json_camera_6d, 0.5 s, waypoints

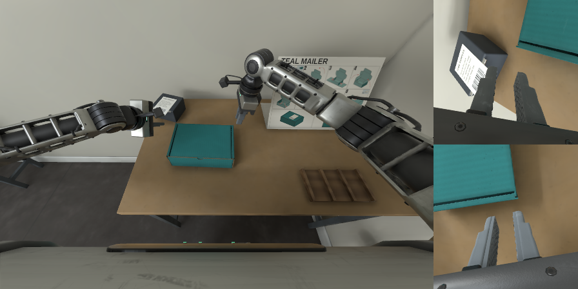R 86 -100 560, -13 57 81, -2 -82 57, 19. L -213 -95 546, 22 -15 96, -5 99 16, 22. Base. Head 0 55. Camera 534, 0 -57 -82
{"right": {"position": [0.086, -0.100, 0.560], "rotation": [-0.991, -0.062, -0.120, -0.018, -0.820, 0.572], "gripper": 0.019}, "left": {"position": [-0.213, -0.095, 0.546], "rotation": [0.974, 0.082, -0.210, -0.048, 0.986, 0.162], "gripper": 0.022}, "base": [0.000, 0.000, 0.000], "head": [-0.001, 0.961]}

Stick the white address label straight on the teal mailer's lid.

{"right": {"position": [0.086, -0.100, 0.560], "rotation": [-0.991, -0.061, -0.121, -0.019, -0.819, 0.573], "gripper": 0.019}, "left": {"position": [-0.268, -0.118, 0.583], "rotation": [0.965, 0.193, -0.179, -0.055, 0.814, 0.578], "gripper": 0.022}, "base": [0.000, 0.000, 0.000], "head": [-0.001, 0.961]}
